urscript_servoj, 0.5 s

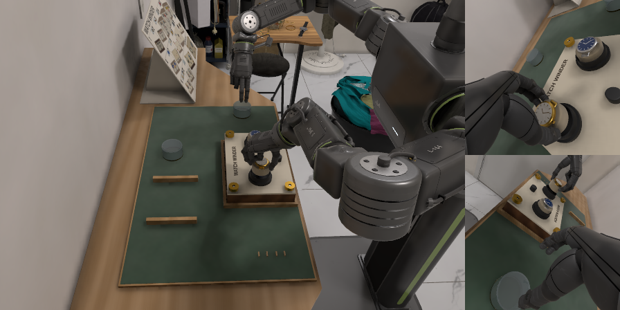R joints 106 76 -116 105 125 -60 -67, 439 -296 927, 1 1 -100, 14 99 1, 72, tips 12 -3 105, 20 81 106, 5 81 106, -8 34 55, -18 32 50. L joints 101 37 -110 131 51 -61 77, 425 33 927, 0 0 -100, -86 51 0, 38, tips 13 -12 105, 20 -63 105, 5 -63 105, -8 -35 48, -18 -35 44. Torso joints 683. Base. Camera 552 685 1539, -6 -74 -67, -100 6 3
servoj([1.8508, 1.3313, -2.0218, 1.8352, 2.1898, -1.0412, -1.1659]) # right
rq_move(29) # right
set_thumb([0.012, -0.003, 0.105]) # right
set_index([0.020, 0.081, 0.106]) # right
set_middle([0.005, 0.081, 0.106]) # right
set_ring([-0.008, 0.034, 0.055]) # right
set_little([-0.018, 0.032, 0.050]) # right
servoj([1.7712, 0.6493, -1.9249, 2.2847, 0.8814, -1.0584, 1.3435]) # left
rq_move(134) # left
set_thumb([0.013, -0.012, 0.105]) # left
set_index([0.020, -0.063, 0.105]) # left
set_middle([0.005, -0.063, 0.105]) # left
set_ring([-0.008, -0.035, 0.048]) # left
set_little([-0.018, -0.035, 0.044]) # left
set_torso([0.683])
set_base([0.000, 0.000, 0.0000])

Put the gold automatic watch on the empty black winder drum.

servoj([1.7504, 1.2833, -2.0485, 1.7134, 2.2513, -1.0632, -1.4232]) # right
set_little([-0.017, 0.032, 0.050]) # right
servoj([1.7705, 0.6491, -1.9253, 2.2860, 0.8799, -1.0598, 1.3452]) # left
rq_move(180) # left
set_thumb([0.013, -0.020, 0.104]) # left
set_index([0.019, -0.059, 0.105]) # left
set_middle([0.005, -0.059, 0.104]) # left
set_base([0.000, 0.000, 0.0003])
